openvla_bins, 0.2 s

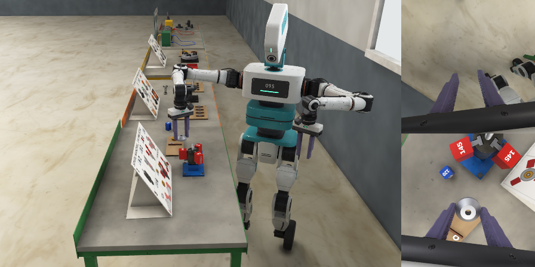R -103 15 1976, 0 90 43, -85 23 -48, 55. L 492 99 1763, -1 90 43, -76 -28 59, 43. Base. Camera 989, 0 -90 -43

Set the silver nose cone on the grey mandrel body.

144 123 91 128 113 121 90 128 128 128 128 128 128 85 128 128 128
